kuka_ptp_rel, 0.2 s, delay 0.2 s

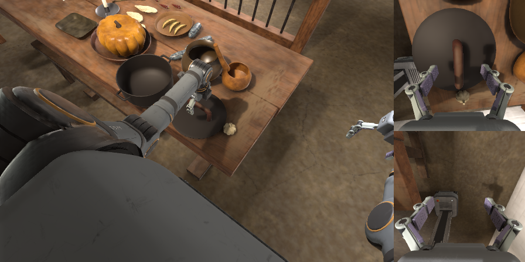R joints 49 0 45 0 -94 0, 642 -216 234, 0 0 -100, 0 -100 0, 106. L joints 19 15 63 9 -77 -96, 533 360 90, 10 10 -99, 99 -1 10, 94. Torso joints 904. Camera 107 40 839, 37 29 -88, 61 -79 0

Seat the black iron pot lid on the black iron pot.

R: PTP_REL {A1 0.06, A2 0.00, A3 -0.12, A4 0.00, A5 0.05, A6 0.00}
L: PTP_REL {A1 0.37, A2 -0.03, A3 -0.64, A4 0.07, A5 0.05, A6 -0.59}
L: GRIP(72.1)
